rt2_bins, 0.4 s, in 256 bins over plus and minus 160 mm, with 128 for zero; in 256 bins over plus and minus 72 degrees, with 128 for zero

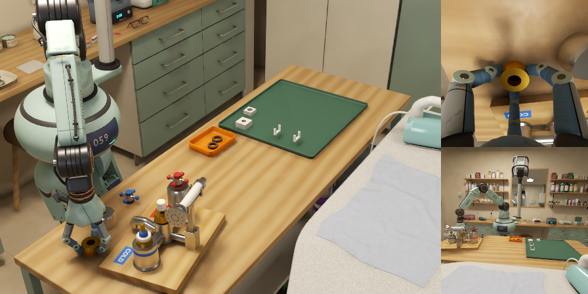R 418 -356 21, 0 0 -100, 43 90 0, 42, tips 0 -30 146, 25 15 147, -24 14 146. Base. Camera 1333 -1034 996, -50 67 -54, 81 59 -2

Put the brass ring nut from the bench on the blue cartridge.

0 136 130 179 128 129 128 206 128 128 128 128 128 128 128 128 128 128 128 128
